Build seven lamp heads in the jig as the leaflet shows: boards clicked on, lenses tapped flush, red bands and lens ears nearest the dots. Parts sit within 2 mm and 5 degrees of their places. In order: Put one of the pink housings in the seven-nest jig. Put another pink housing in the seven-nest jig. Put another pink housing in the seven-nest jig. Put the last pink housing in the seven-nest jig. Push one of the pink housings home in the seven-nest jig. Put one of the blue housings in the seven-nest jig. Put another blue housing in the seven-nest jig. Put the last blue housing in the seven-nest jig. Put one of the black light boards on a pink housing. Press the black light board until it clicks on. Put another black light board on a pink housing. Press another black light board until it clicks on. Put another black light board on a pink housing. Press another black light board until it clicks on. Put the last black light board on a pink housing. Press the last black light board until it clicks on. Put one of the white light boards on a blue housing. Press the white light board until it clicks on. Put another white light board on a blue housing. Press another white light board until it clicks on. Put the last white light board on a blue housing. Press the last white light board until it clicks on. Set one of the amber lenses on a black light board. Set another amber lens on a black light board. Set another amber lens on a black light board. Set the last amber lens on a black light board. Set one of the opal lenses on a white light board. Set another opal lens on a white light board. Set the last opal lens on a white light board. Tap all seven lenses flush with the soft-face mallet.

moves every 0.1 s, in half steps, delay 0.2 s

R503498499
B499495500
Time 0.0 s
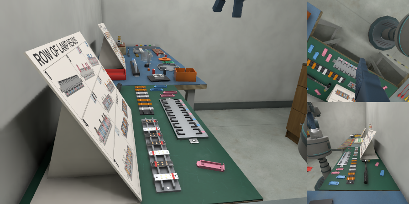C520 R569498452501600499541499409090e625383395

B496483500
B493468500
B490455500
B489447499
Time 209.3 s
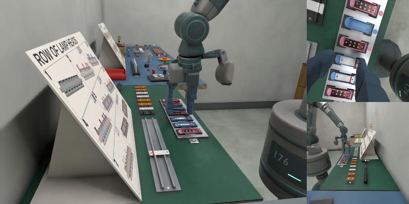C520 R528569415503597525599494513049e589436403

R490508502523496511500
R498516502
R502524500
R502524500
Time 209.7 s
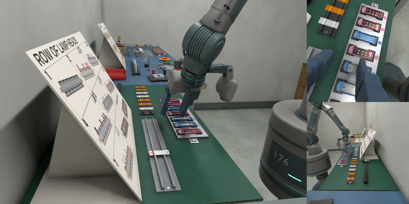C520 R524570416491587548599502516049e586438398

R502522500
R502520500500500498500
R502504500
R502488500
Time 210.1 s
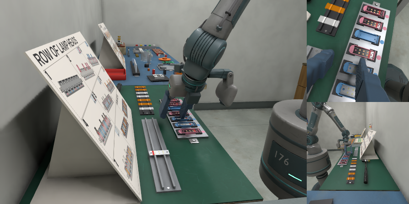C520 R524572416489587549599503517049e584439397

R504484501
R504486503
hold
hold
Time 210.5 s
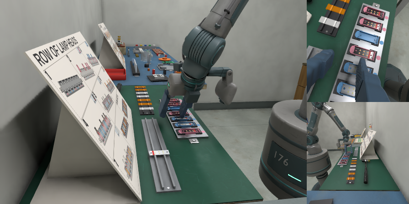C520 R523571416490587549599502516049e585438397

R502482498
R501470492498500500505
R495474469492502497500
R487488441485504491500
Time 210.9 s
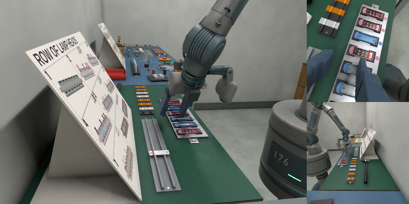C520 R523568416490587549599502517049e588437398

R478496401474506484500
R473498372465506478500
R468498354457506474500
R469500353453506472500
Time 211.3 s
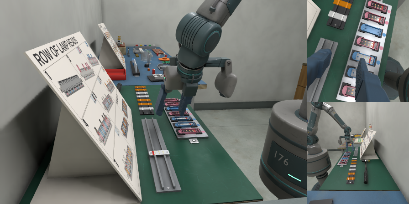C520 R520566401499593537599496513054e585439394

R469500366459504475500
R477504387468502481500
R486510427479500488500
R495518464488500495500
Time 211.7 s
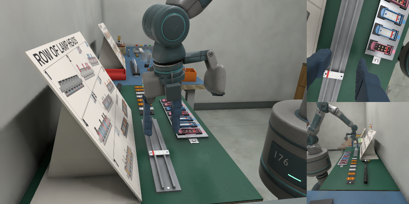C520 R514566375516598513598483513054e577445390

R501514490
hold
hold
hold
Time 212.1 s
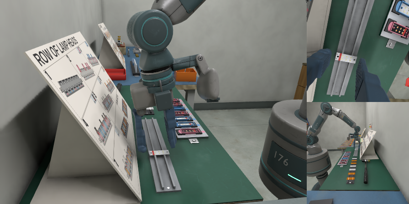C520 R512569365521598504597478514054e572450387

R502508500
R502518500498500500500
R502522500
R502520502
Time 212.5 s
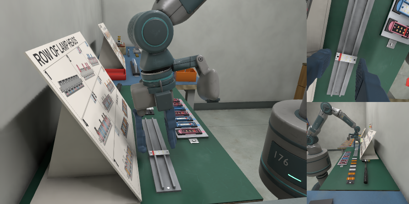C520 R512570365521598503597479514054e572450388

R502512502
hold
hold
R502496500500500500490
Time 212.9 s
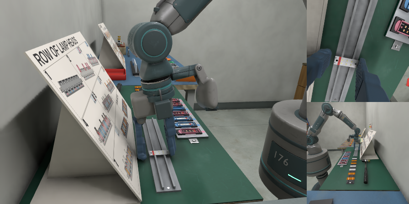C520 R512574366521598503597479514054e570452387

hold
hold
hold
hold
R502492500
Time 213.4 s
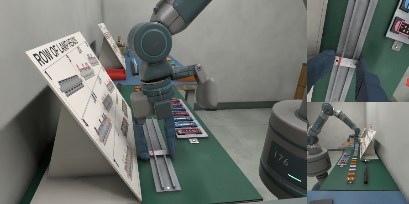C520 R512574366521598503597479514046e570452387

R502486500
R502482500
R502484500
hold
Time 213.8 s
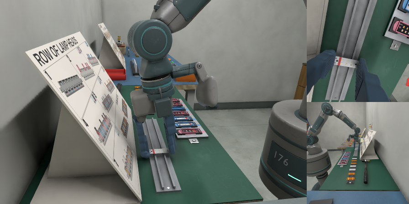C520 R512572366521598503597479514046e570451388

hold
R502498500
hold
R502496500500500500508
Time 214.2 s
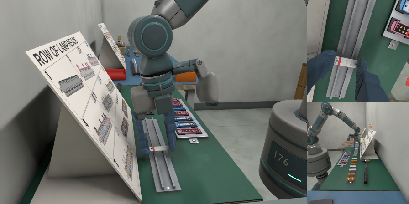C520 R512571365521598503597479514046e571451388

hold
R502498500
hold
R502498500
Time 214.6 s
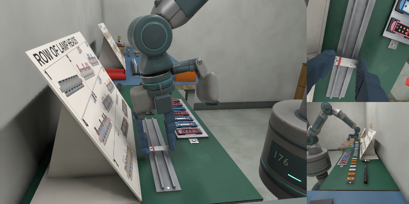C520 R512571365521598503597479514052e571450388

R502490500
R502484500
R502484500
hold
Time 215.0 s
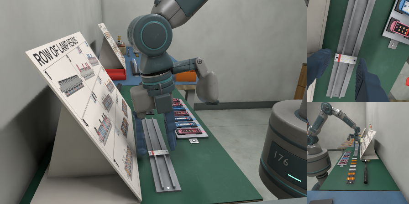C520 R512570365521598503597479514054e571450388

hold
hold
R500508502502496502500
R500518504502494502500
R500524502500494500500
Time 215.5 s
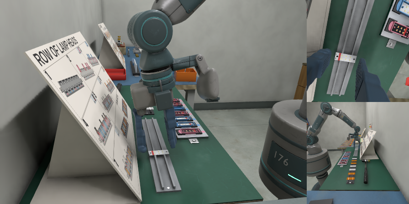C520 R512569365521598503597479515054e572450388

R502520500
R502512500
R502502500
hold
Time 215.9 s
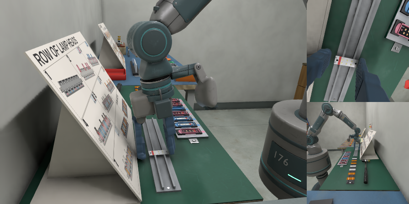C520 R512574366521598504596479518054e570452387

R502498500500500500489
R502498500
hold
hold
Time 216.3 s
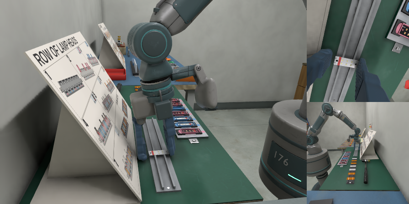C520 R512574366521598504596479518046e569452387

R502496500
R502492500
R502486500
R502482500
R502484500
